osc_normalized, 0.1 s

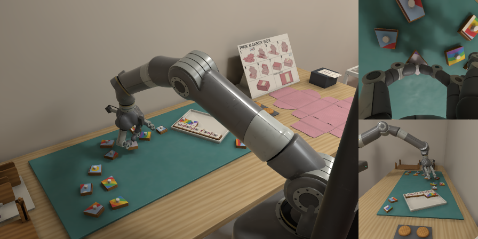R 777 107 60, 13 -9 -99, 42 -90 14, 5, tips 0 -17 158, 30 113 166, 0 11 160, -30 112 167. Base. Camera -216 596 806, 70 -51 -51, -59 -81 0

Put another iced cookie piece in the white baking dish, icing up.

[-0.010, -0.130, 0.047, 0.013, -0.001, -0.074, 1.00, 0.000, 0.000, 0.000, 0.000, -0.024, 0.012, 0.000, 0.000, 0.000, 0.000, -0.028, 0.016, 0.000, 0.000, 0.000]
